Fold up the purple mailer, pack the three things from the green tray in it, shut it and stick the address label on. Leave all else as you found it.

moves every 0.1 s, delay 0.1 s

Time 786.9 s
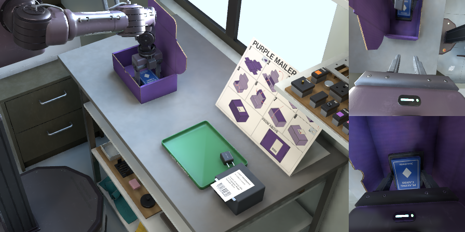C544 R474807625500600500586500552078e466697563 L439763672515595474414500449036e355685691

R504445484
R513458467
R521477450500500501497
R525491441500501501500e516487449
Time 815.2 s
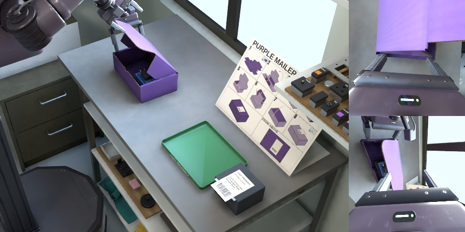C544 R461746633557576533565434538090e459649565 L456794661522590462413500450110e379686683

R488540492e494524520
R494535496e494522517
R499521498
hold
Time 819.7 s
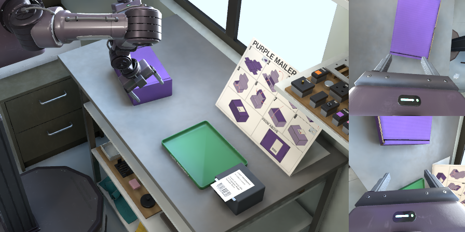C544 R481784577543587525578451539087e478670509 L459776659518593468412501452074e379673683

R524501463506499490500e467529421 L508497492504501503500
R523501461505499489483e460525434 L508498491504501503460
R524500455506498488500e453519443 L510499490505502502460
R524500445508497486500e450513451 L512500489506503502460
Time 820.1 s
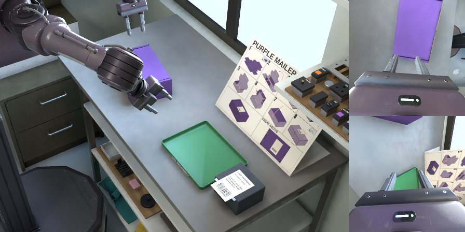C544 R491785563553579532570438536060e464680477 L463774656514595473411500454047e386671679

R524498435509497483500 L511499489507503503500
R522497431509497482500 L509500490507502504500
R520497431509497482500e492498493 L507501493507502504500
R519498433509497482500e509502506 L503501497507503503500
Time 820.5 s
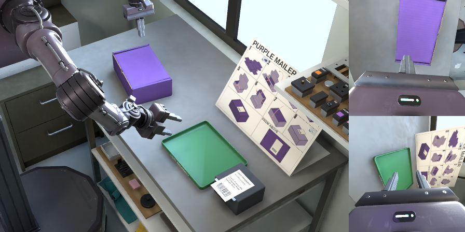C544 R503785533569558542551419528050e444683459 L469774650508598483409500457000e396670671

R518498436508497485500e515510510 L501500499505502502500
R518499435506498489500e514514511
R520501434504498494500e513517512
R524503434e510522511
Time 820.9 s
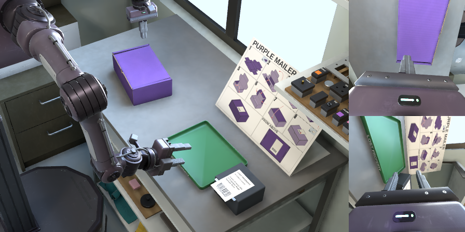C544 R512784502578537550531407520050e447685461 L470774649504599490408500460000e400670666

R525505441501500499500e501527506
R524507451
R521506460
R513503478
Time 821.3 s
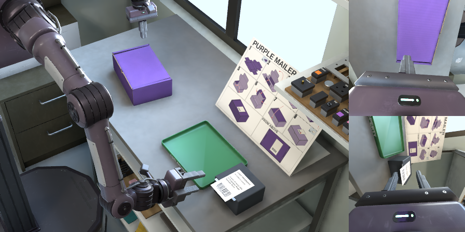C544 R523787476578534552529406519050e449696464 L470774649504599490408500460000e400669666

R506501490
hold
hold
R499499501
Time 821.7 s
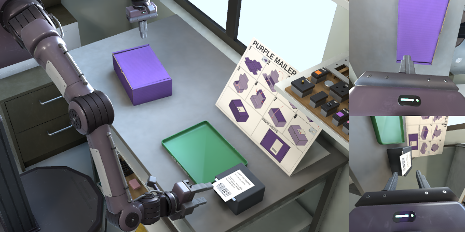C544 R526788470578534552529406519050e449702466 L470774649504599490408500460000e400669666

hold
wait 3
R498499501 L498499501
R498498503 L497500502
hold
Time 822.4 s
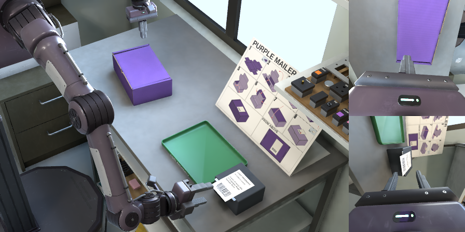C544 R526788470579534551529406519050e449702466 L470774649504599490408500460000e400669666

hold
hold
R511508509
R522516518
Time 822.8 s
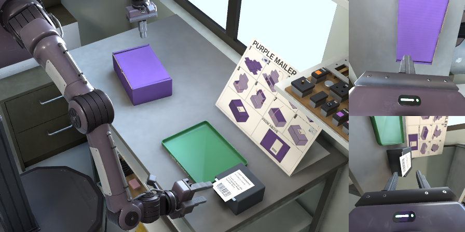C544 R526788471579534551529406519050e449701466 L470774650504599490408500460000e400669666

R523514519
R518508514500500500460
R510504509500500500460
R504501504500500499460
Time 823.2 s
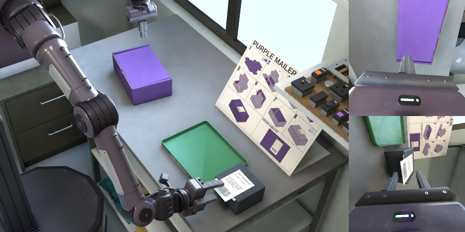C544 R535793477578534552529406519050e450709471 L470774650504599490408500460000e400670666

R501499502
R499499501500500500463
L499499501
hold
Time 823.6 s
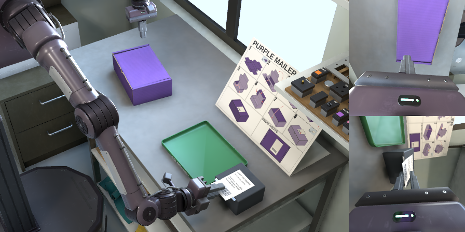C544 R538795479579534552528406519009e450711472 L470774650504599490408500460000e400669666

hold
hold
R495491499
R489482499500501499500
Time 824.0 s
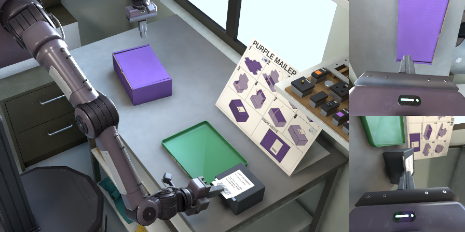C544 R538794479579534552528406519000e450711472 L470774650504599490408500460000e400669666

R482474502501502497500
R476472510502502496500
R469475526502502496500
R464480541502502496500
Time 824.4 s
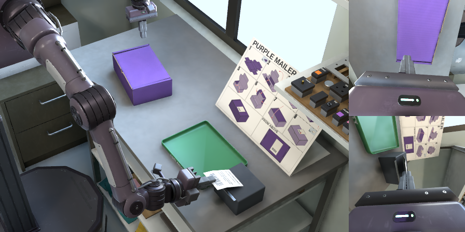C544 R529784481582530550525405516000e450697465 L470774650504599490408500460000e400669666

R463484551503502496500
R464488556503502496500
R466491559503503495500
R467494560502503495500
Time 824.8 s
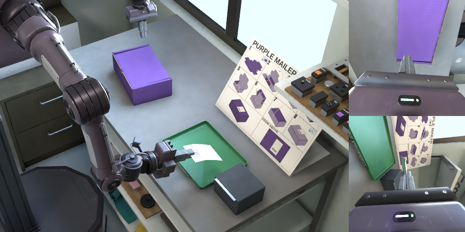C544 R514778504585523547520403512000e448689462 L470774650504599490408500460000e400669666

R469496561502502496500
R470497562503502496500
R471499561503502495500e501542517
R473499558502502495500e488546513
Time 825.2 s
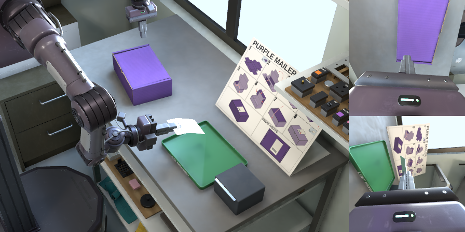C544 R500776531588516544514401508000e451700466 L470774650504599490408500460000e400669666

R472499557502502496500e478550512
R471499559502503496500e472554518
R471498561502502496500e466555524
R471499562502501497500e459552528
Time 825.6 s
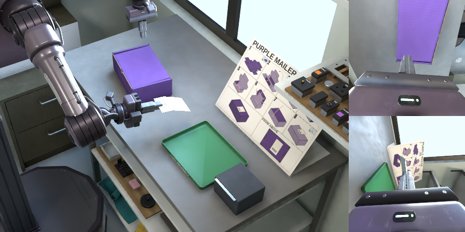C544 R488776557591509541508400504000e442722473 L470774650504599490408500460000e400669666

R471500562e454548532
R471500562500500499500e450542537
R471501563e447536544
R472503563e447529550
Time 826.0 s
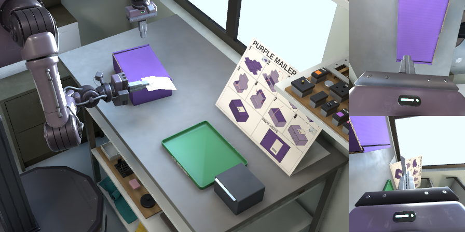C544 R476777585592507540506400503000e421743487 L470774650504599490408500460000e400669666

R473504563e460522555
R473506563e475515560
R477505558e479508556
R481504546e477502546
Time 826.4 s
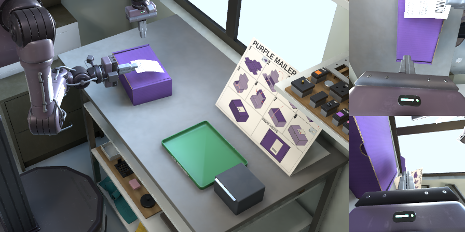C544 R465779613592507540506400503000e403754511 L470774650504599490408500460000e400669666

R486503532
R490502521
R495501511
R498500504
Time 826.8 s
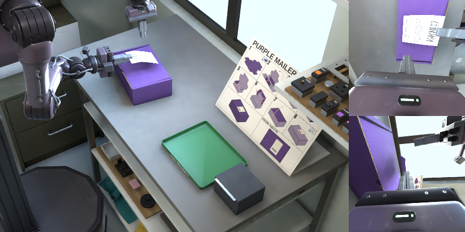C544 R460780625592507540506400503000e396754527 L470774650504599490408500460000e400669666

hold
hold
hold
hold
R500500497
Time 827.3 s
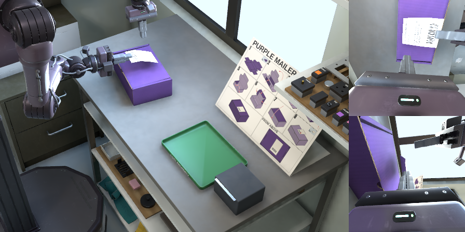C544 R459781627591507540506400503000e395754528 L470774650504599490408500460000e400669666

hold
hold
R500499499
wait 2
R500506499499500503500 L502503492502500501500
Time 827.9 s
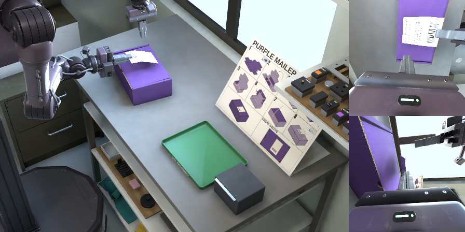C544 R460781626591507540506400503000e396754528 L470774650504599490408500460000e400669666

R500516499498500506500 L507508481504500501500
R499519499498500507500 L512515471504500502500
R499517499497500507500 L516521464504500502500
R500513498497500506500 L513525468505500502500
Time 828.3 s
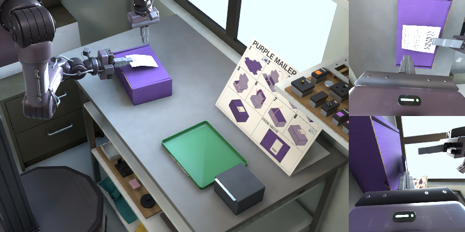C544 R460786626591514540513401506000e395753528 L473778643502600494408500460000e406673659

R500508499499500504500 L508527480505500501500
L503524491503500500500e508525481
R498500500e501500502 L499520497e503525489
L498515500501500500500e502519493
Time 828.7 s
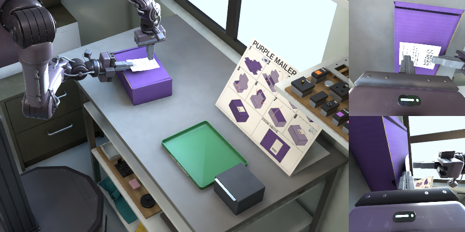C544 R460791626590521539519402508000e394753529 L478790633500600500408500460000e413683647

L499509500
L500504499
L499505500
L499505500
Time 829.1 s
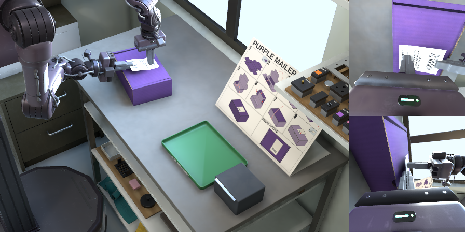C544 R460791626590521539519402508000e395753529 L477794634500600501408500460000e413688645

hold
hold
R499499499500500500510
R499498499
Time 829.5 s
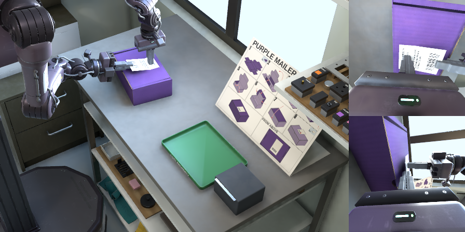C544 R460791626590521539519402508000e395753529 L477794634500600501408500460000e413688645

R499498499
hold
R499499499
R498499499
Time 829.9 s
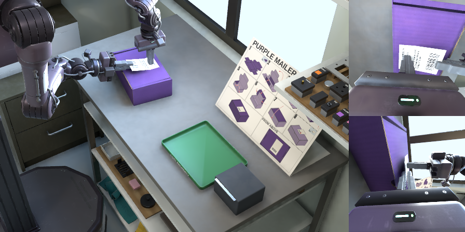C544 R460790626590521539519402508010e395753529 L477794634500600501408500460000e413688645

R494498497
R488497494
R478495490
R471491484 L498504499
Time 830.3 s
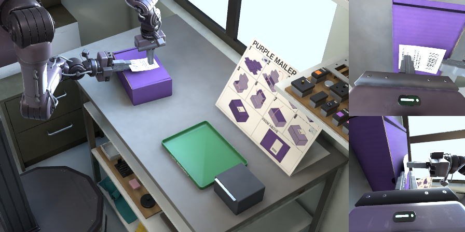C544 R457789625590521539519402508010e393753527 L477794634500600501408500460000e413688645

R479484473499499502500 L496499498
R493479463498498503500 L492493497
R505479458498498503500 L484490492
R513483457498497503515 L476491489
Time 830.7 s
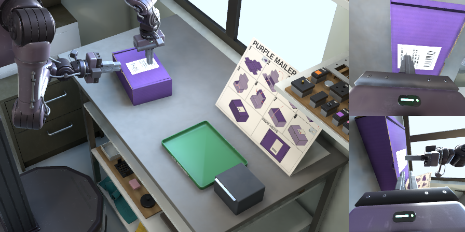C544 R449783614588524541522403510010e390752513 L476793633500600501408500460000e412687647

R520488458498497503500 L480500492
R525491459498498503533 L489507496
R528492461499497503500 L496509498
R529493461499497504539e532477457 L499507500
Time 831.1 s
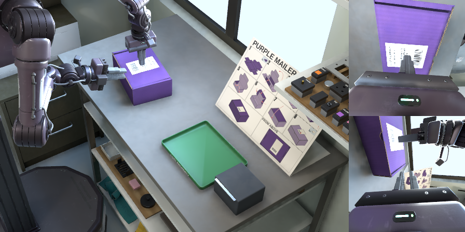C544 R457777595585530543527405514021e398748492 L469793630500600501408500460000e409685653

R528493460498498504500e534472459 L499505500
R526493462498498503500 L498505499
R522493468498497503500
R518495475498497503500 L498504499
